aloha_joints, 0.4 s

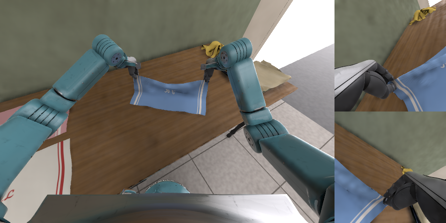R joints 55 16 -22 95 14 -93 24, 635 -201 909, 6 -1 -100, 100 -4 6, 0, tips 16 39 124, 22 49 125, 4 46 124. L joints 70 28 -49 91 33 -82 41, 646 166 909, 5 -1 -100, -100 4 -5, 0, tips 18 -45 121, 23 -56 126, 6 -52 124. Torso joints 235. Base. Head 0 55. Camera 171 0 1278, 57 0 -82, 0 -100 0
[1.214, 0.482, -0.856, 1.584, 0.583, -1.439, 0.721, 0.00, 0.018, -0.045, 0.121, 0.023, -0.056, 0.126, 0.006, -0.052, 0.124, 0.958, 0.276, -0.389, 1.666, 0.252, -1.631, 0.423, 0.00, 0.016, 0.039, 0.124, 0.022, 0.049, 0.125, 0.004, 0.046, 0.124, 0.235, 0.000, 0.000, 0.000, -0.001, 0.960]

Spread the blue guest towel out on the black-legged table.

[1.250, 0.399, -0.872, 1.355, 0.604, -1.381, 0.643, 0.00, 0.020, -0.072, 0.106, 0.019, -0.031, 0.112, 0.005, -0.042, 0.119, 1.032, 0.233, -0.399, 1.421, 0.278, -1.544, 0.369, 0.00, 0.020, 0.077, 0.104, 0.018, 0.023, 0.111, 0.005, 0.036, 0.117, 0.235, 0.000, 0.000, 0.000, -0.001, 0.959]
